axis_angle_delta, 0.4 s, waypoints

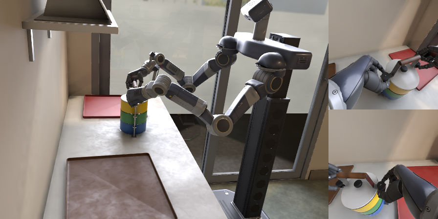R 611 -167 191, 17 68 -72, 97 -25 -1, 15, tips 14 26 124, 15 68 125, 7 44 63, -10 42 57, -22 41 51. L 629 7 192, -18 -68 -71, -97 25 1, 17, tips 15 -24 124, 15 -67 125, 7 -45 64, -10 -41 57, -22 -41 52. Base. Camera 888 1340 706, -27 -89 -37, -96 26 9

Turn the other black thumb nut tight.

right position: 0.3 -0.1 0.1; rotation: 0.01 0.00 1.00 35.6; gripper: 1.4; thumb: 0.0 0.1 0.0; middle: 0.0 0.0 0.3; ring: 0.0 0.0 0.2; little: 0.0 -0.1 0.2
left position: -0.3 -0.1 0.1; rotation: 0.00 0.00 1.00 35.5; thumb: 0.0 0.1 0.0; index: 0.0 0.0 0.0; middle: 0.0 0.0 -0.1; ring: 0.0 0.0 -0.1; little: 0.1 0.0 0.0
base: 0.0 0.0 0.0
